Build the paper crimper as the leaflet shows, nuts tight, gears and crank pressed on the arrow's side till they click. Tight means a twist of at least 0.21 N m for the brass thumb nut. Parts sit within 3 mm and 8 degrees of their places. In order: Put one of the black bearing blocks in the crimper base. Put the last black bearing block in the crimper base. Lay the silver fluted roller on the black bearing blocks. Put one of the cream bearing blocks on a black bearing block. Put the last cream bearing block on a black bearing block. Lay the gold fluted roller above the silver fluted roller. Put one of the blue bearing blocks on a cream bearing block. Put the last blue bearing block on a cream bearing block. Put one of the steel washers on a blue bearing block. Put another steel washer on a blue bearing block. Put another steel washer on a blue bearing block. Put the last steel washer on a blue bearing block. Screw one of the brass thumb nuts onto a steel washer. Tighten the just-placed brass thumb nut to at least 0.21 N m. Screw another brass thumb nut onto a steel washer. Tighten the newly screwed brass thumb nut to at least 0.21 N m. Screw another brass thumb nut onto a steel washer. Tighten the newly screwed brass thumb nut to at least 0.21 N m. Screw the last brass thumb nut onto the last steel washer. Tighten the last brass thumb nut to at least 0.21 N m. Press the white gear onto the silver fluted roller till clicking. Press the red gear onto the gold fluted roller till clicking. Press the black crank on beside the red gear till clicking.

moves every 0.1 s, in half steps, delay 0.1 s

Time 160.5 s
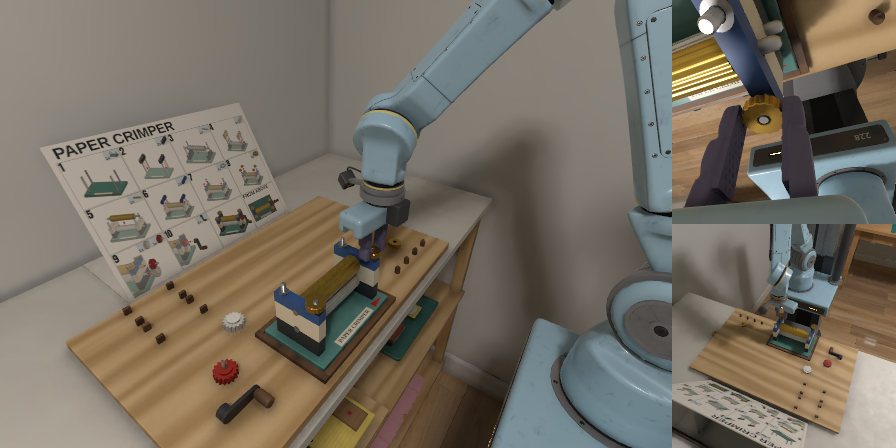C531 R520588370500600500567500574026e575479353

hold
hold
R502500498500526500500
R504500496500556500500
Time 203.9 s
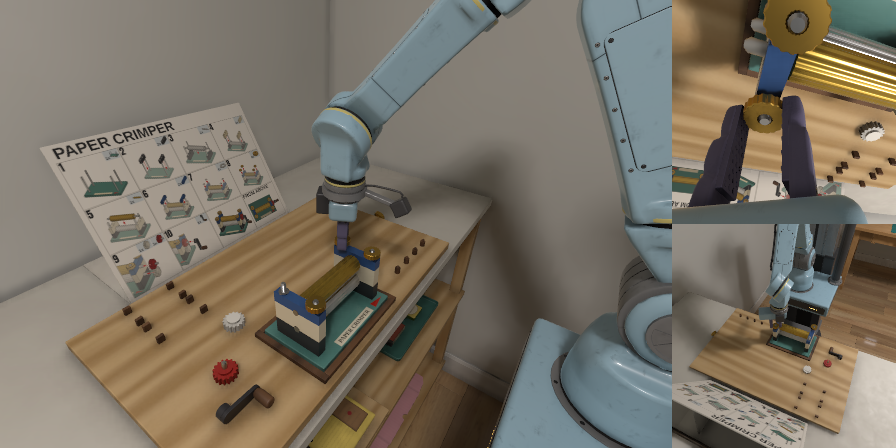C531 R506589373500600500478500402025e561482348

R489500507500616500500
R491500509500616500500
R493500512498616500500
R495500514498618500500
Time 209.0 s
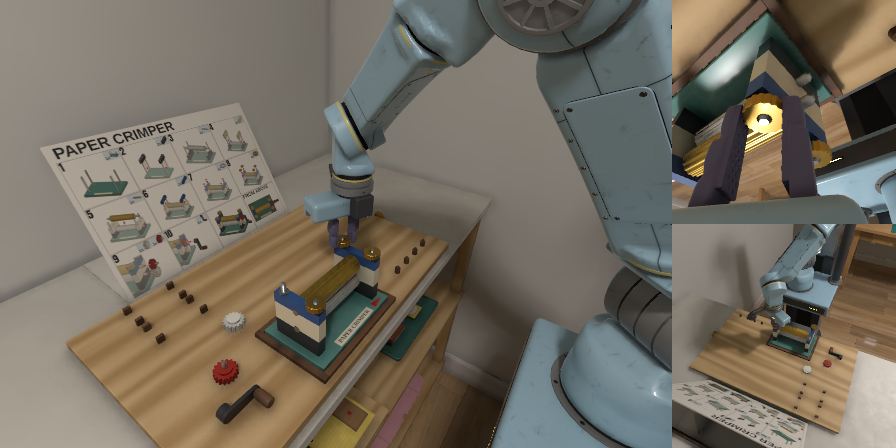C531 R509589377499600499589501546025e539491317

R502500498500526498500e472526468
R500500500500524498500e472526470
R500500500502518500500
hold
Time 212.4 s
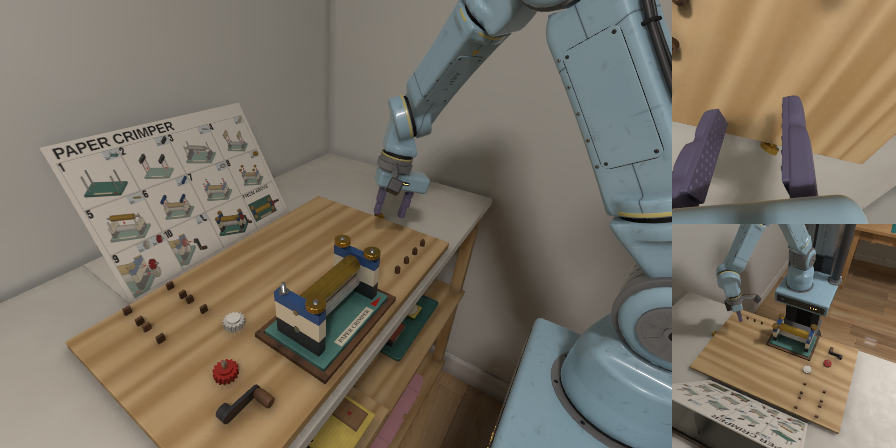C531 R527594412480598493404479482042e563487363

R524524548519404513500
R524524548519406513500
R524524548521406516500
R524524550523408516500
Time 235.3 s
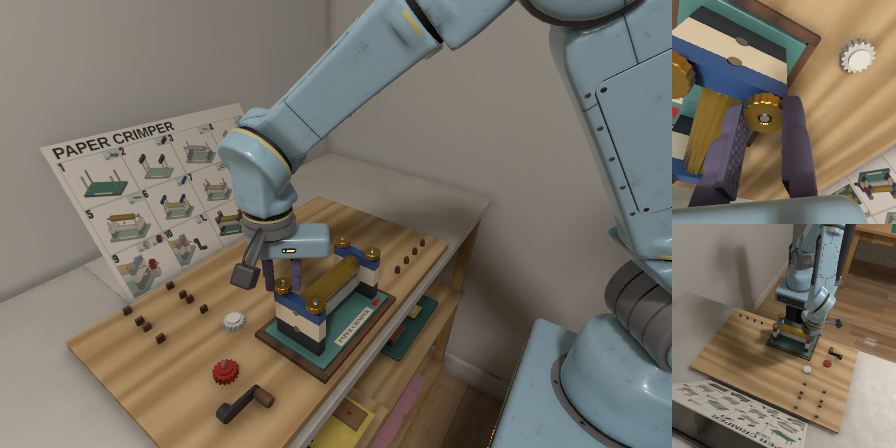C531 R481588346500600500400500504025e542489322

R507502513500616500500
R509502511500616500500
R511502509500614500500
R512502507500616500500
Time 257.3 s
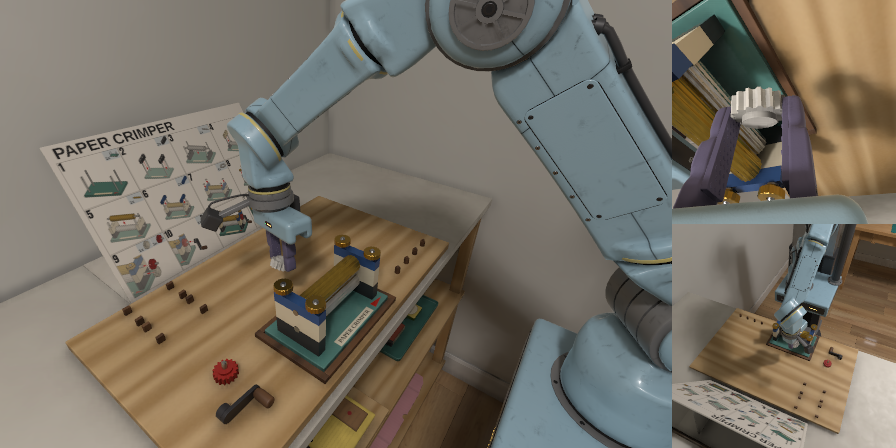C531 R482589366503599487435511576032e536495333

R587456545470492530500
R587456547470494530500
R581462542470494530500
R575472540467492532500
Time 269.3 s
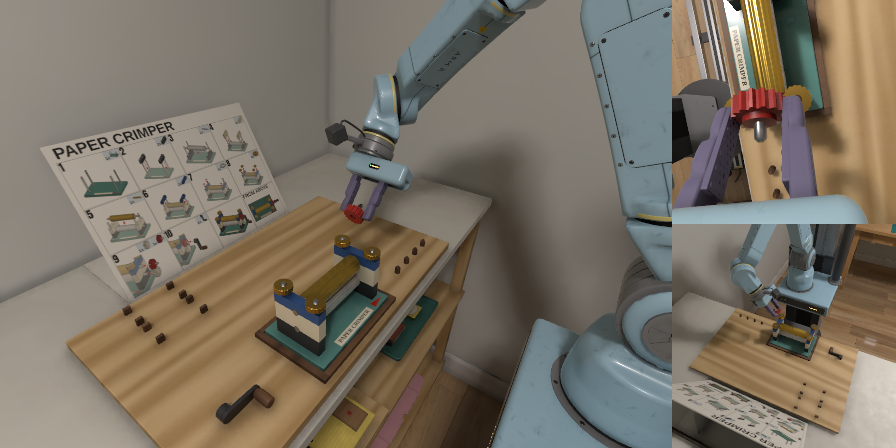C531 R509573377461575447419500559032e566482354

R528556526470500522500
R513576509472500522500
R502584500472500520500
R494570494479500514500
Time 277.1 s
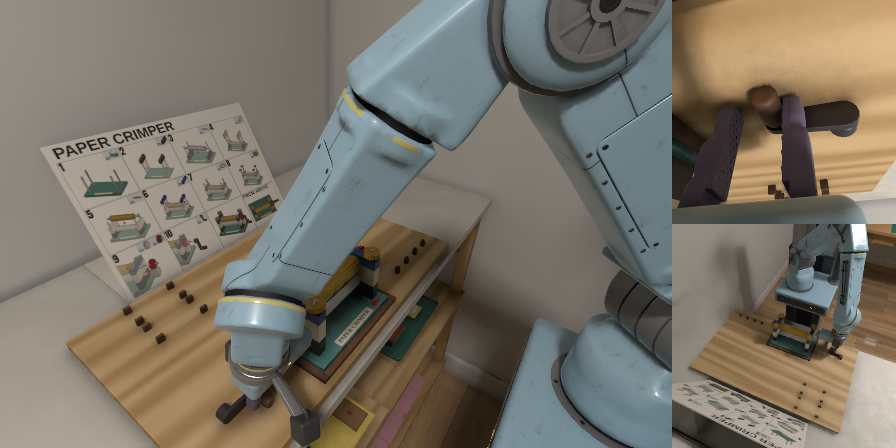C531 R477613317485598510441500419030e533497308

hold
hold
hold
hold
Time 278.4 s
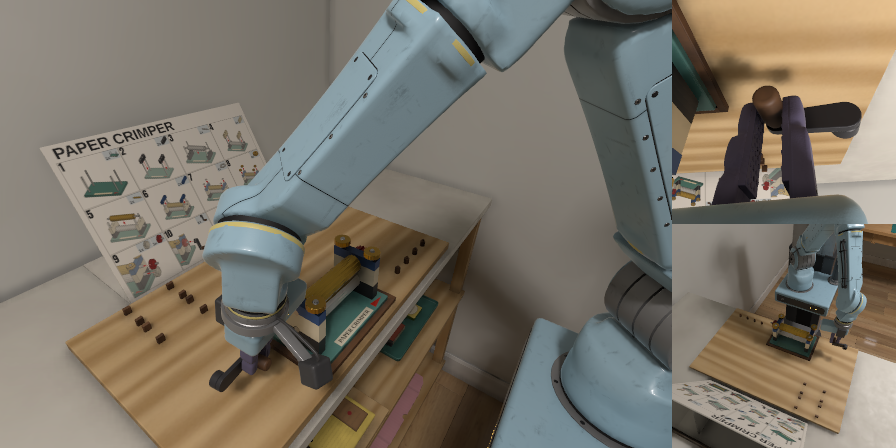C531 R478593319486599507457501410014e545487315

R533436563498464498500
R540454579498466498500
R544468586500468498500
R547474592500468498500
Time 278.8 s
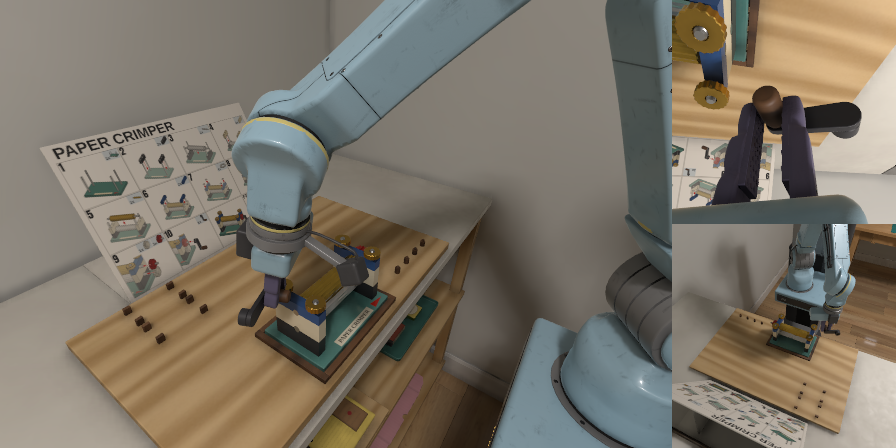C531 R485578331486599503482501402014e557480325

R547476592498468498500
R547476592498468498500
R547476592500468498500
R547476592500468500500
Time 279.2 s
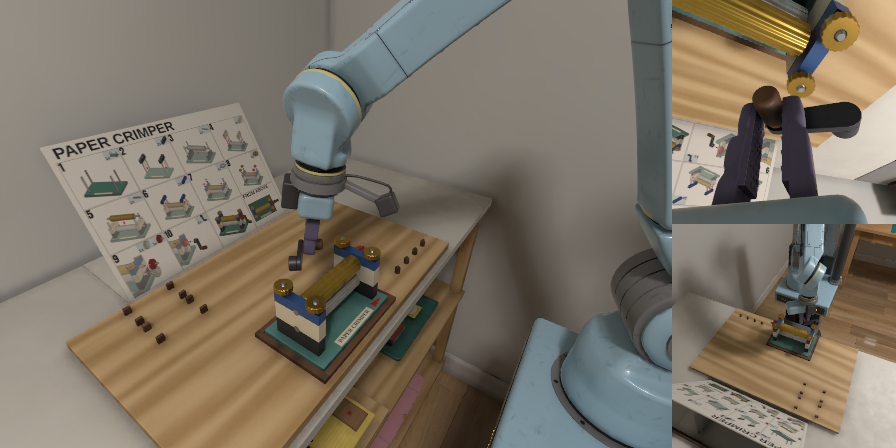C531 R495573351488599499506500400014e566477333

R547476594500468500500
R547478594500468500500
R547478592500468500500
R545484590498468502500
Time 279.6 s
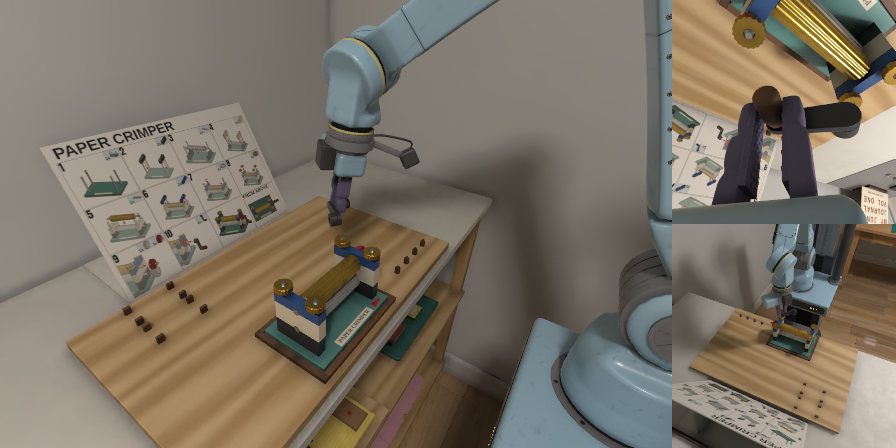C531 R505568371488599496530500405014e573476340

R546494586498466502500
R539518573498464502500
R526542552500464502500
R514570531500464502500
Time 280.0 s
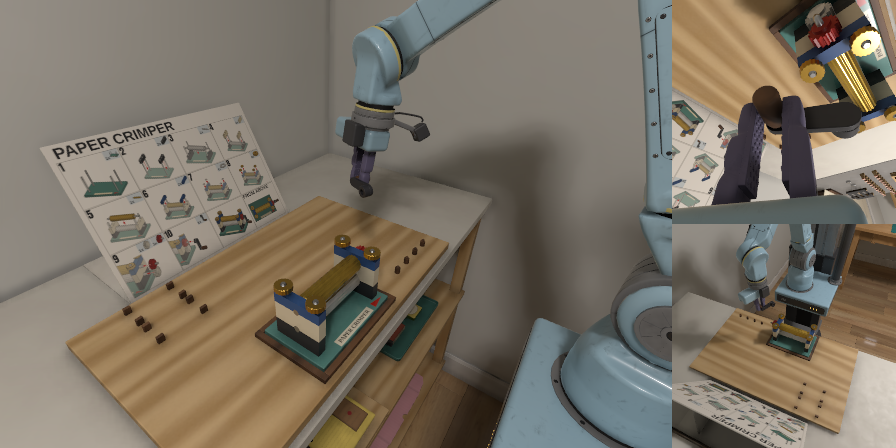C531 R515567389489599491553499415014e575477348

R507592515500464502500
R502602502500466502500e464534549
R496598496498470504500e464536547
R495574492498478504500
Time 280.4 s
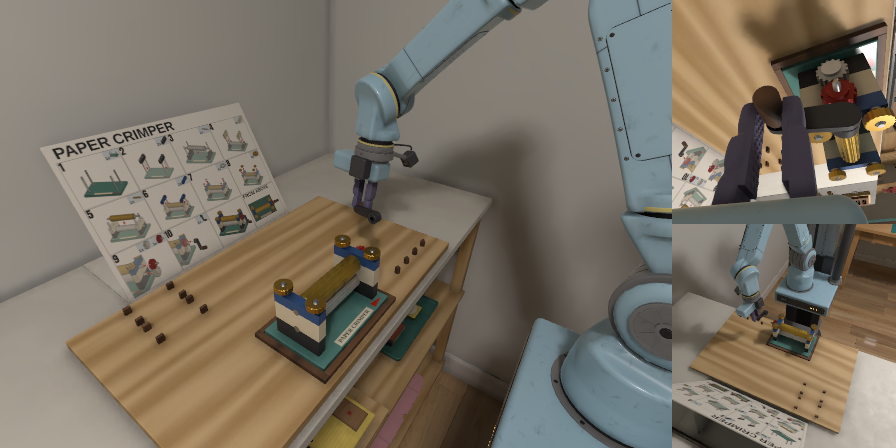C531 R517585393490599488573499432014e570483359

R495546492500486502500
R497520492
hold
R500500500
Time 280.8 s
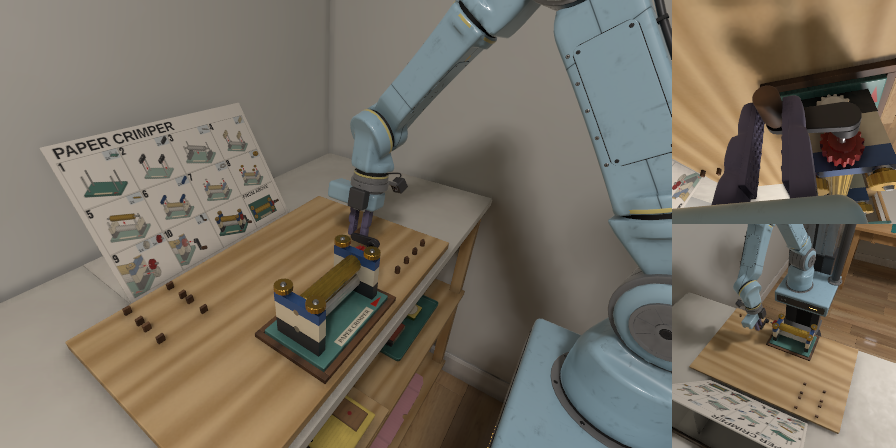C531 R515597392490599486581500441014e565487365

hold
R498500500
R494500496
R491500489500498502500
R491498487
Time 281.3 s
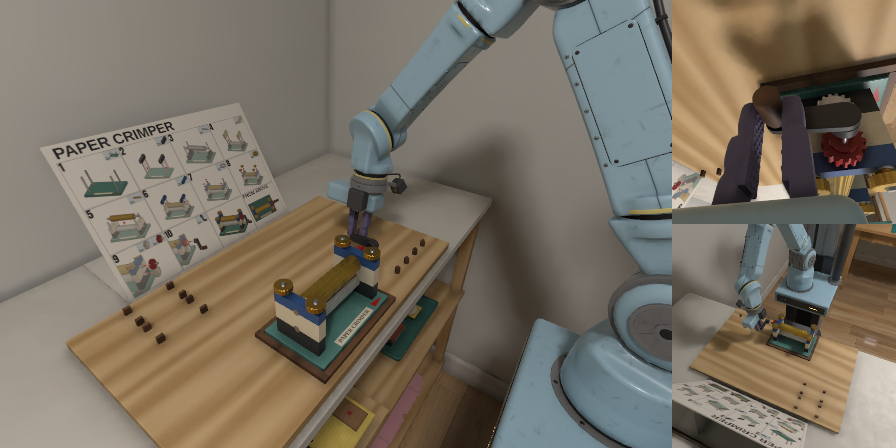C531 R515597391490599486581500441014e565487364

R493498489
R491500489498502500500
R491500489498504500500
R491500487500504500500
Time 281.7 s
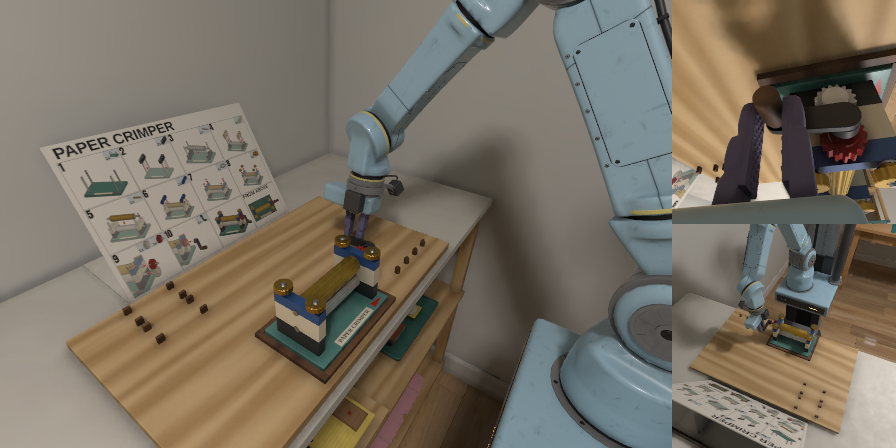C531 R513596389489598486581500441014e564487364

R493500489500504500500
R493500489500506500500
R491500485500508500500
R489500483500508500500
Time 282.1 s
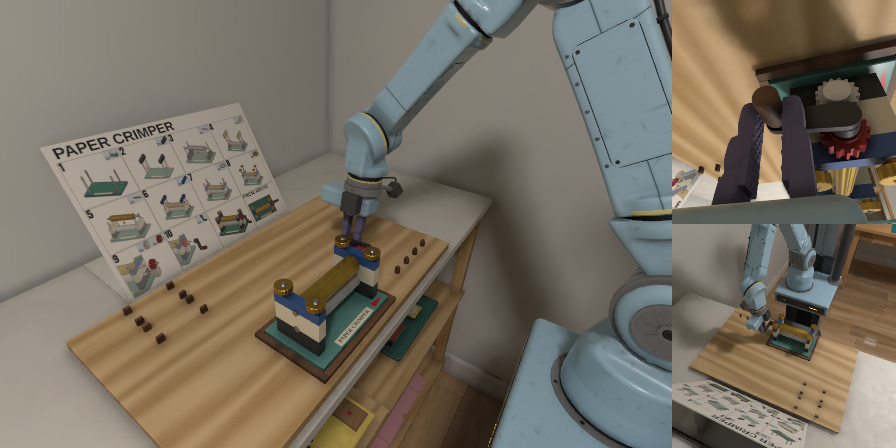C531 R512597388489598487579501439014e563487362

R487500481498508500500
R487500481
hold
hold
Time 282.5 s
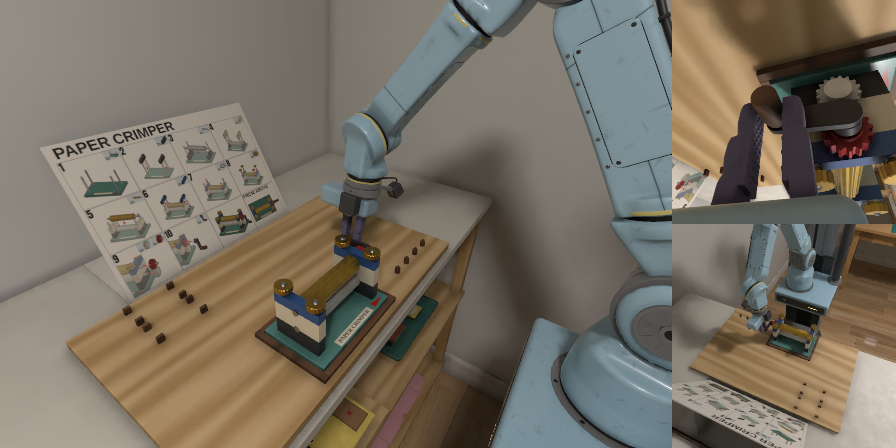C531 R512596387490599488578500437015e563487361

R491500487496500504500
R495500492496498504500
R498500496496496502500
R502500500496494502500
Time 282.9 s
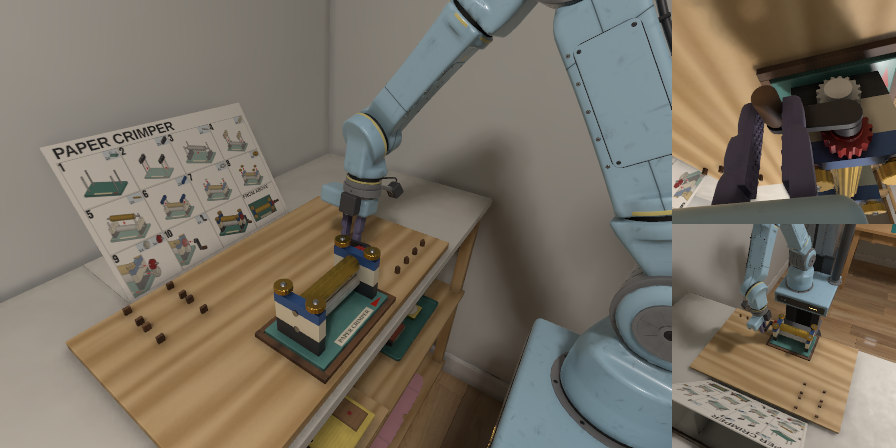C531 R512596387489599488579501438014e563487361

R504500504496494502500
R508500507498494500500
R506500506
hold
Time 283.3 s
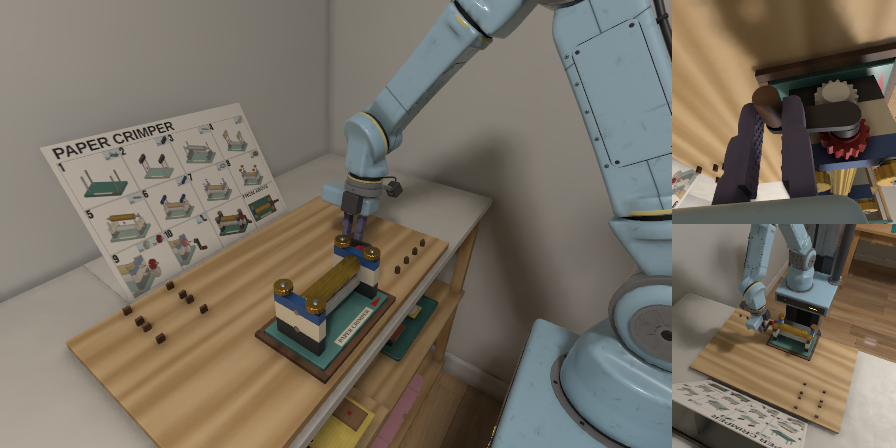C531 R512597388489598486581500441014e564487363

hold
R500500500500498500509
R498500498
R498504496
R500510498500500500507
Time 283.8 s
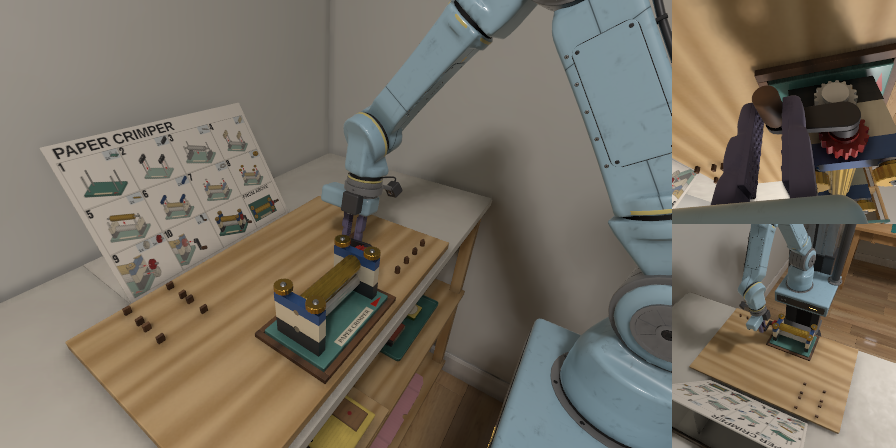C531 R512597388490598486581500442015e564487363

R502518498
R504522496
R506522494
R511522493
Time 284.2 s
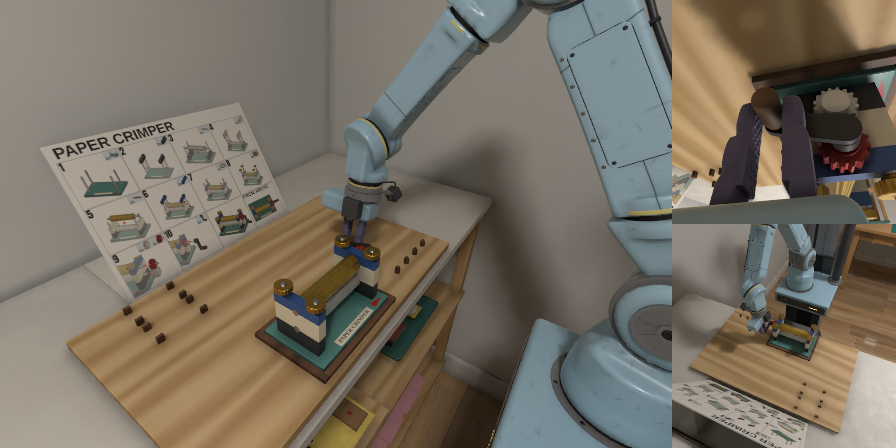C531 R513600387490598486581500442015e563488365

R513522491
R515520489
R517516487
R519512485
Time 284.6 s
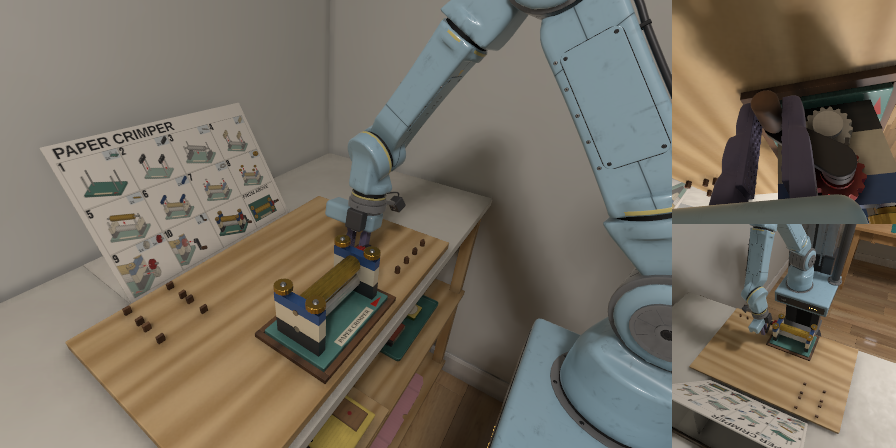C531 R515604386490598486581500442015e562490366

R519510485
R519506485
R519502487
R517500489
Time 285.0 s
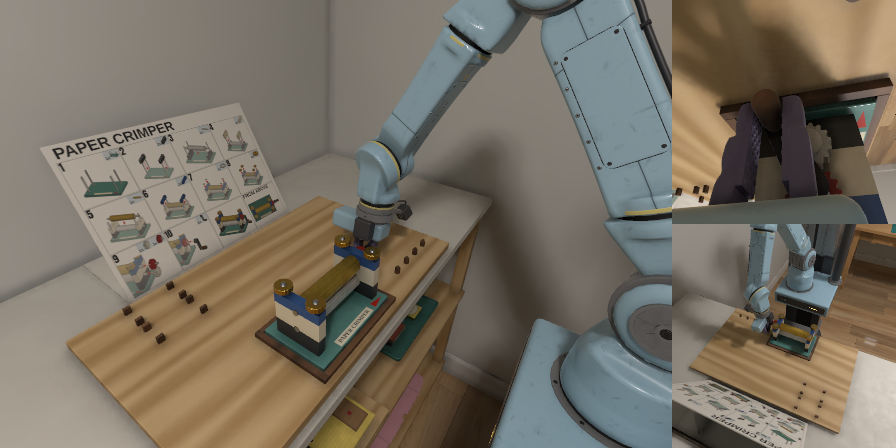C531 R518607383490598486581500442016e563489366

R513500491
R508498495
R504498496
hold
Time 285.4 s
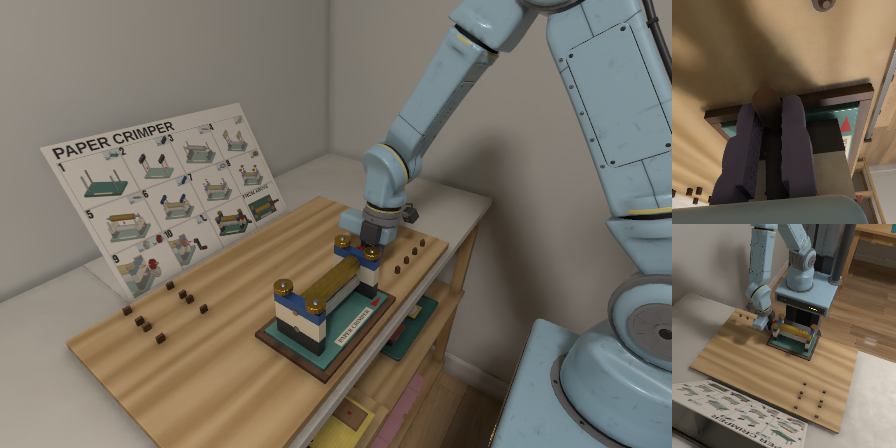C531 R521607381490598486581500442015e564489366

hold
R500498500500500502515
hold
R500498500500500500500
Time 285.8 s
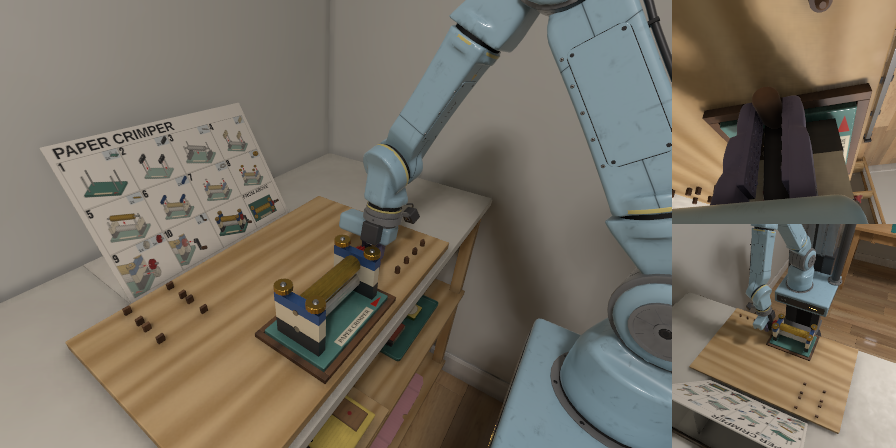C531 R521607381489598485581500442016e564489366

R500500500
R502500500
R508498505
R515492511500500500520
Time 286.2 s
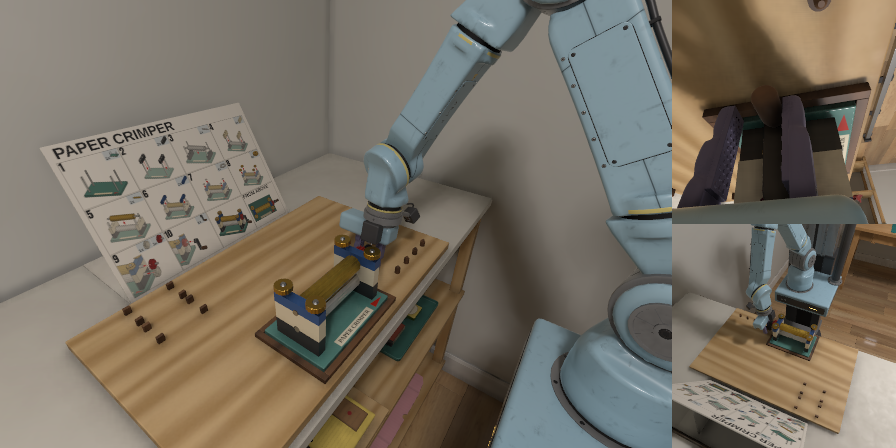C531 R521607381489598485581500442030e564488366

R530478526
R543460539
R551438536
R552424524
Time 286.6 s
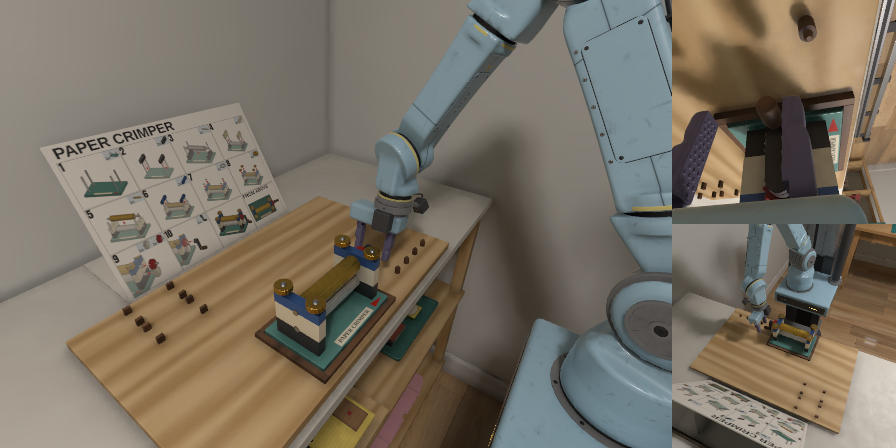C531 R527602386489598486581500442050e571486365

R551416514
R547422512
R537438509
R526460506
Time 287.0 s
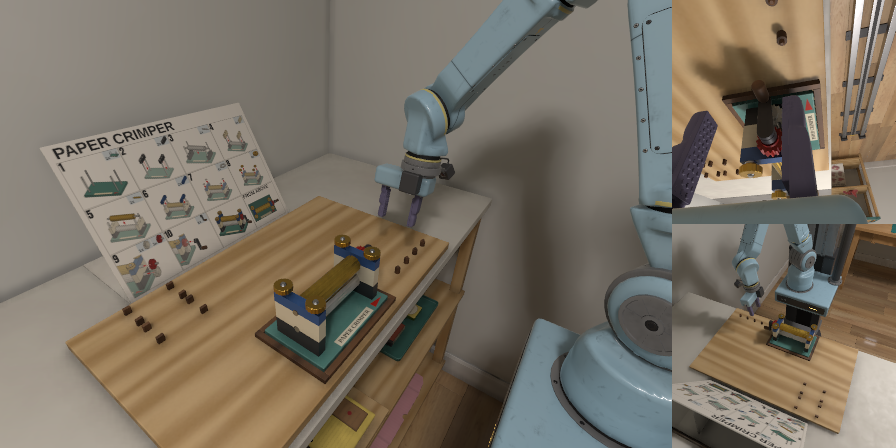C531 R538585390489598486581501442050e583478355

R514480503
hold
hold
R498500500
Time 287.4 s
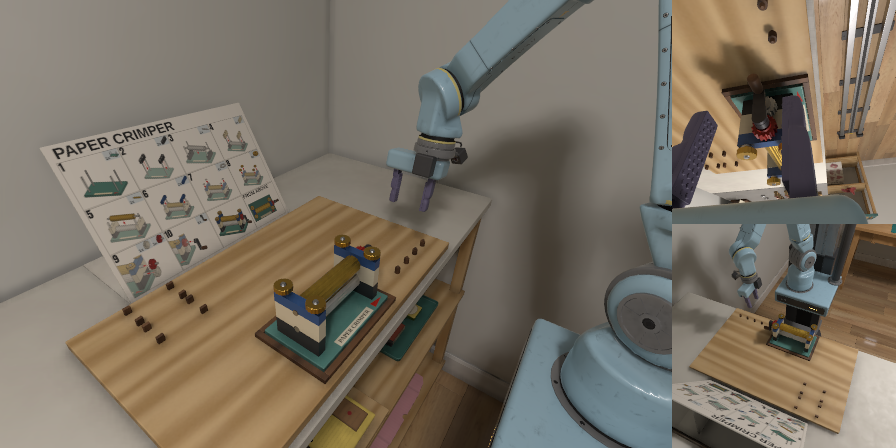C531 R542580391489598486581500442050e586476351

hold
hold
hold
hold
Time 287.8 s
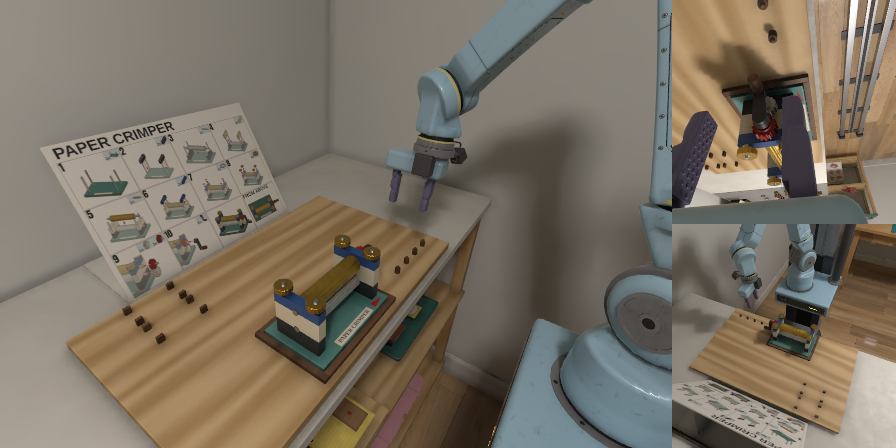C531 R542580391489598485581500442050e586476351

hold
hold
hold
hold
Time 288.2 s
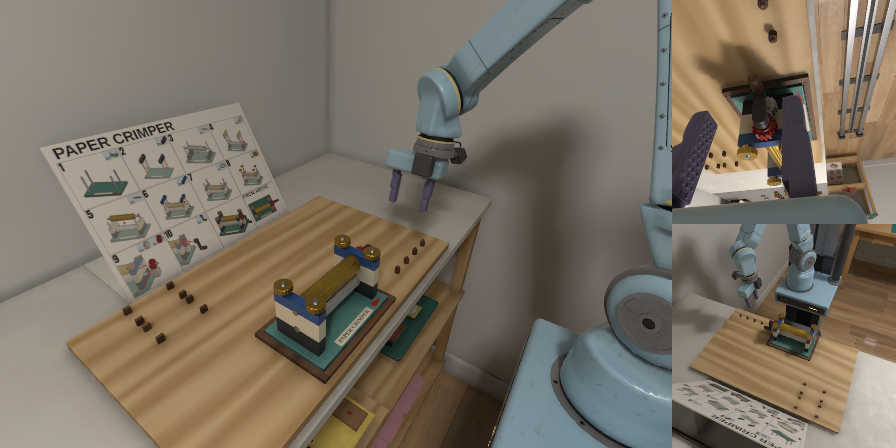C531 R542580391489598485581500442050e586476351

done
